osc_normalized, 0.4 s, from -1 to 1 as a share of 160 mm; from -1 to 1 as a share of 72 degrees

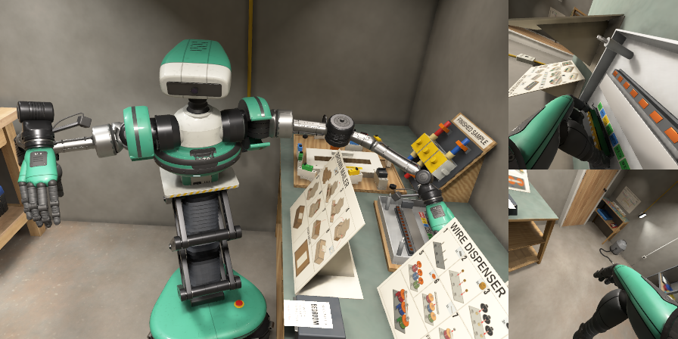R 427 -411 310, 0 0 -100, 100 0 0, 96, tips 15 -12 123, 21 106 124, 4 106 125, -13 107 122, -28 104 102. L 561 679 42, 22 39 -89, -90 44 -3, 59, tips 12 3 125, 14 -97 126, 7 -45 63, -10 -43 56, -22 -42 51. Base. Camera 1252 -205 826, -83 28 -49, 31 95 3

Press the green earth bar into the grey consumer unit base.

[0.000, 0.000, 0.000, 0.000, 0.000, 0.000, -1.00, 0.000, 0.000, 0.000, 0.000, 0.000, 0.000, 0.000, 0.000, 0.000, 0.000, 0.000, 0.000, 0.000, 0.000, 0.000, 0.002, 0.002, 0.123, 0.000, 0.000, 0.000, 0.08, -0.018, 0.000, -0.001, -0.003, 0.012, 0.001, 0.000, 0.000, 0.000, 0.000, 0.000, 0.000, 0.000, 0.000, 0.000, 0.000, 0.000, 0.000]
